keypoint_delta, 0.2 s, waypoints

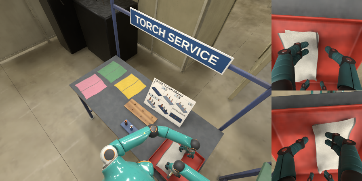R 272 1266 151, 0 100 1, -71 -1 71, 45, tips 0 -32 146, 12 30 147, -12 30 147. L 399 1265 279, 0 100 0, 71 0 -70, 45, tips 0 31 146, 12 -30 147, -12 -30 147. Base. Camera 2166, 0 82 58, 100 0 0

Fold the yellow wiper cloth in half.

R498474502510500490490500510t500493500i500507500m500507500 L498475502511500489489500511t500507500i500492500m500492500 B500500500
